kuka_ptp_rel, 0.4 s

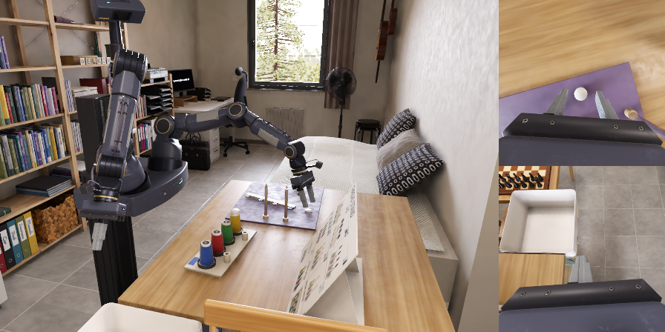R joints -11 26 -76 131 5 -5 26, 227 -543 955, 6 -53 -85, -99 -10 0, 0. L joints 1 77 20 42 -44 50 3, 734 93 877, 32 -12 -94, -34 -94 0, 53. Torso joints 575. Base. Camera 865 -1249 1465, -26 91 -31, 96 28 0

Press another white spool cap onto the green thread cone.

R: GRIP(0.3)
L: PTP_REL {A1 0.35, A2 2.22, A3 -0.51, A4 -0.98, A5 -0.14, A6 -1.54, A7 -0.23}
